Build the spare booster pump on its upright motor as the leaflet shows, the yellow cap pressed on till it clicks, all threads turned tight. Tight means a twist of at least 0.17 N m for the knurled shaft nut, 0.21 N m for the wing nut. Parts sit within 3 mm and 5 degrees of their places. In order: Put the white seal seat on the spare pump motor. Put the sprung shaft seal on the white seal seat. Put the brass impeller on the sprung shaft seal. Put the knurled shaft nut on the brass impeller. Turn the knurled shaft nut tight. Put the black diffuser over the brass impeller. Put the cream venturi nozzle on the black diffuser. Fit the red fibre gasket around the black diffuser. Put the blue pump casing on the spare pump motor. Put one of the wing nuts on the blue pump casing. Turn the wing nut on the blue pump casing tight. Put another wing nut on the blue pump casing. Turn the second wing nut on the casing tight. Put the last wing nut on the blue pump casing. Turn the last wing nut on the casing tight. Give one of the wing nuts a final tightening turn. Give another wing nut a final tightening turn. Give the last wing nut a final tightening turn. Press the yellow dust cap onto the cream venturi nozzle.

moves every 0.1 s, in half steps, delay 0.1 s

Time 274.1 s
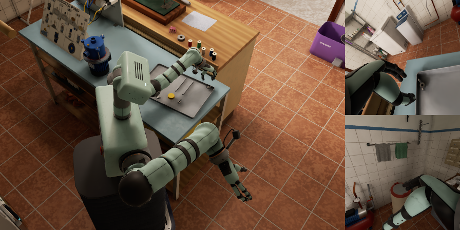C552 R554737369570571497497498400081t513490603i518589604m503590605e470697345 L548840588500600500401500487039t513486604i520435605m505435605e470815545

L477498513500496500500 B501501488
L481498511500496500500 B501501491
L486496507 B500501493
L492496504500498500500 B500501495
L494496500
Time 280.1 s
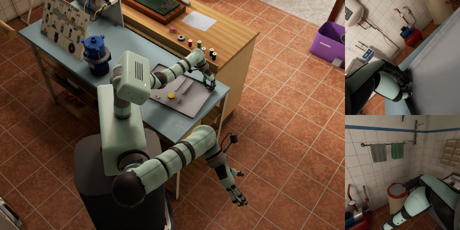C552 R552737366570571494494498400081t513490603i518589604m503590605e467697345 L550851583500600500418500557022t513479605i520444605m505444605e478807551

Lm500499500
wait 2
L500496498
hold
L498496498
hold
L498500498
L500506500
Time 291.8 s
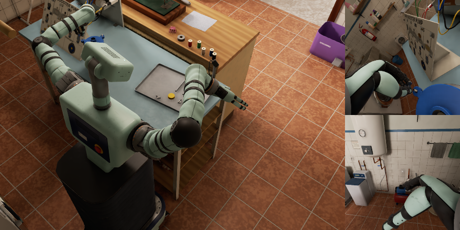C552 R558737461558571540559498419081t513490603i518589604m503590605e506697390 L367791625499600500588500453006t513471605i520453605m505453605e340756557

L516496493
L533496490
L543496487e517490511
L545496485e519484513
L545496485e519484513
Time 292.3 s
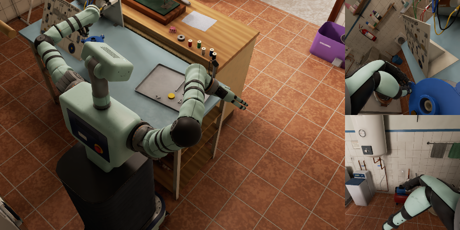C552 R558737461558571540559498419081t513490603i518589604m503590605e506696390 L376791623499600500588501453006t513471605i520453605m505453605e343754560

L545500485e523490515
L535504488500498498500e521494513
L523512490e515496509
L512510493e506498504
hold
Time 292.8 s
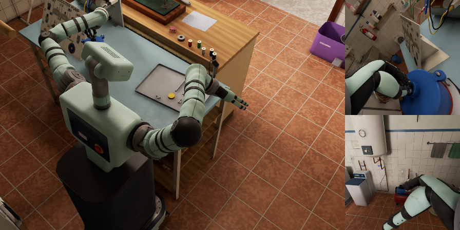C552 R558737460558571541559498419081t513490603i518589604m503590605e506697390 L384793621499600500589501454006t513471605i520453605m505453605e347752562

hold
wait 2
L498502498
L494502498
L492502501e494492496
L490502501e494490496
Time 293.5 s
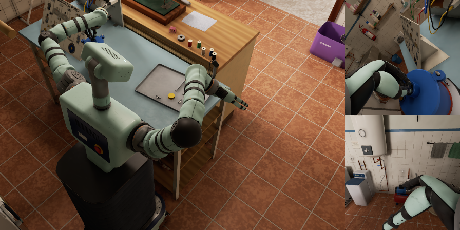C552 R558737460558571540559498419081t513490603i518589604m503590605e506697390 L383793621500600500588500453006t513472605i520454605m505453605e347751562

L488502501
L486502501
L486502501
L500500498i500499500m500505497
hold
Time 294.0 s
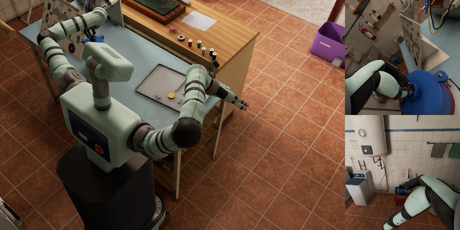C552 R559737460558571540559498419081t513490603i518589604m503590605e506697390 L382793621500600500588500453006t512474605i520456604m505455604e346750561

hold
hold
hold
hold
L496496498
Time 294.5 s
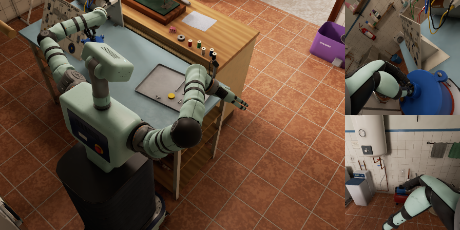C552 R558737460558571541559498419081t513490603i518589604m503590605e506697390 L383793621500600500588500453006t513473605i520454605m506454605e347750561

L496492498
L496492498
Li500502499m499506497
Lt500492498i500502500m499505498
hold
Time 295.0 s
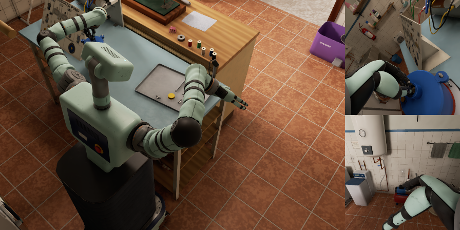C552 R558737461558571540559498419081t513490603i518589604m503590605e506697390 L382792621500600500588500453006t513472605i520453605m506453605e346750561

hold
L498496498
L494496500
L490496501
L490496499
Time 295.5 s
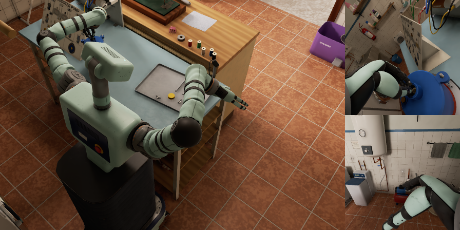C552 R558737461558571540559498419081t513490603i518589604m503590605e506697390 L381792622500600500588500453006t513472605i520453605m506453605e346750561

L490496499i499502499
L492496499t500492497m499506497
L492496501t501491497
L492498501
L492498499i499503499
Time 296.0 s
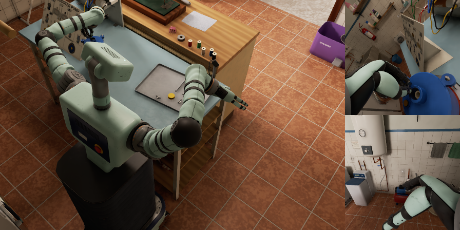C552 R558737461558571540559498419081t513490603i518589604m503590605e506697390 L379792622500600500588500453006t513472605i520453605m505453605e345749560

L490496499t500492498
L490496499
L492496501t499491498
L492496501
L492496499
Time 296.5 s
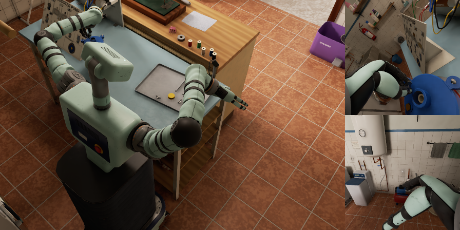C552 R558737461558571540559498419081t513490603i518589604m503590605e506697390 L376792623500600500588500453006t513472605i520453605m505453605e343749559

L492498499t500490497i500504499m500506497
L492498499
L492496501
L492494501
L490496499
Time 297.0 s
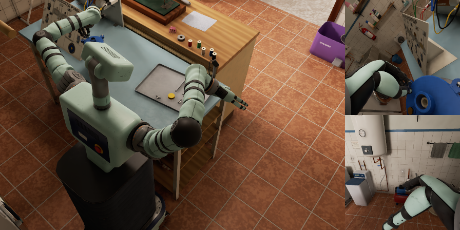C552 R558737461558571540559498419081t513490603i518589604m503590605e506697390 L374792623500600500588500453006t513471605i521453605m505453605e342748558

L490496499
L492496499
L492498499
L492498501
L492496501
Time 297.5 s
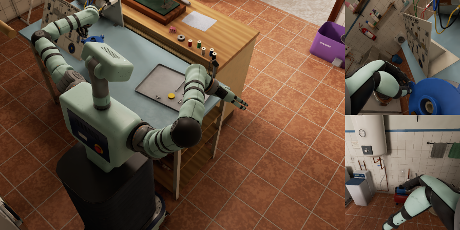C552 R558737461558571540559498419081t513490603i518589604m503590605e506697390 L371792624500600500588500453006t513471605i521453605m505453605e341748558

L492496499
L490496499
L490496501
L492496501
L492496499
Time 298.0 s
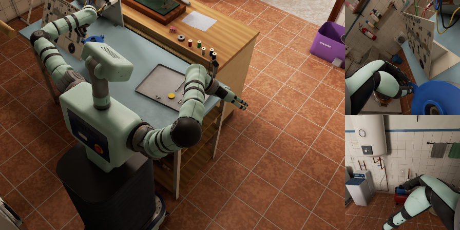C552 R558737461558571540559498419081t513490603i518589604m503590605e506697390 L369792625500600500588500453006t513471605i521453605m505453605e341747557

L492498499
hold
L498500498
L500504496
L500506496
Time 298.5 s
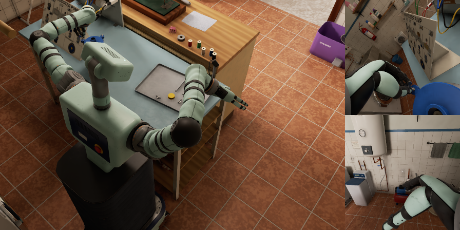C552 R558737461558571540559498419081t513490603i518589604m503590605e506697390 L368793625500600500588500453006t513471605i521453605m505453605e340747556

L500506498
L500504498
L500502496
L500502496
L500504498
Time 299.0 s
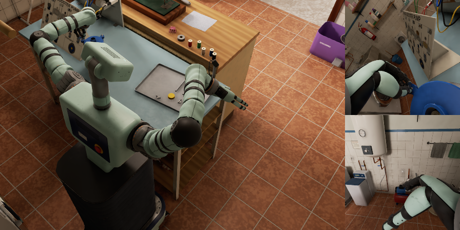C552 R558737461558571540559498419081t513490603i518589604m503590605e506697390 L368795625500600500588500453006t513471605i521453605m505453605e340747556

L500508498
L500506498
L500502498
hold
L500496498
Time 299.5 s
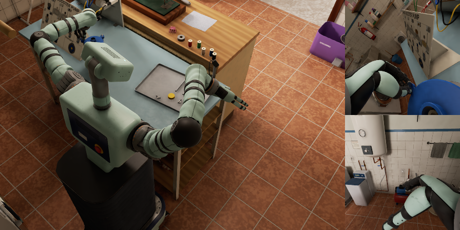C552 R558737460558571540559498419081t513490603i518589604m503590605e506697390 L368797625500600500588500453006t513472605i521454605m505453605e340748557

hold
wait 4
L500498498500546500500
L500498498500594500500
L502496498500610500500
L502496498500612498500t498490496i498504498m500505498
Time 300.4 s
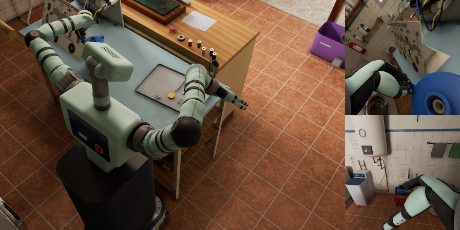C552 R558737460558571541559498419081t513490603i518589604m503590605e506697390 L368797625499600499559500419006t514472605i521453605m505454604e334737548

L504498498500604498500
L504498496500596498500
L504496496500592498500
L502496498502586498500
L502496498502582500500
